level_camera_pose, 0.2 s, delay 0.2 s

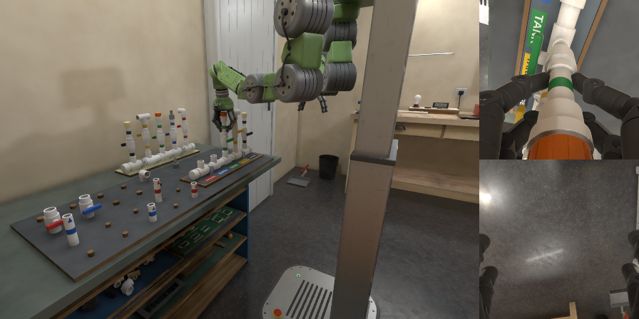R 415 169 1421, 0 100 0, -74 0 67, 126, tips 18 -74 147, 18 74 147, -18 74 147, -18 -74 147. L -69 218 1142, 6 99 13, -95 2 31, 16, tips 19 17 146, 18 -15 146, -18 -6 143, -18 8 143. Base. Camera 417, 0 31 95, 100 2 0
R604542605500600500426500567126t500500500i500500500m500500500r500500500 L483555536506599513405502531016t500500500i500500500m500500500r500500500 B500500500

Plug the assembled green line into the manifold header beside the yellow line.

L482553535515590541405502530001t500491497i500513495m500502499r500497499
